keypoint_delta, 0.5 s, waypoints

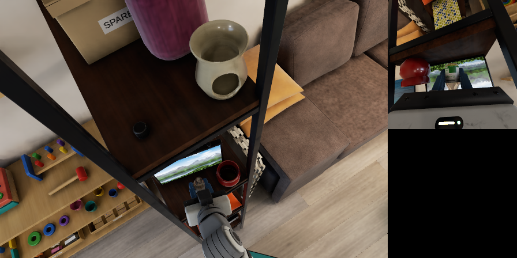R -86 769 212, -29 57 77, -95 -10 -28, 31. Camera 2023, -12 88 45, 99 13 0

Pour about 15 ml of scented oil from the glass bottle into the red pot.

R495511497482492497540502514
